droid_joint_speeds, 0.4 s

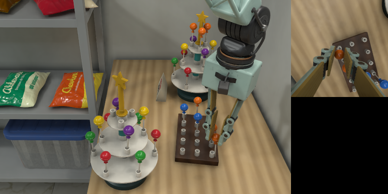R joints 45 62 74 2 46 -12, 710 -658 117, 0 4 -100, 56 83 3, 25. Torso joints 221. Base. Camera 63 -458 704, 82 1 -58, 1 -100 0

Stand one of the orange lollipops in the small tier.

[-0.01, -0.19, 0.14, 0.00, 0.04, 0.01, 0.86, 0.000, 0.000, 0.000, 0.000]
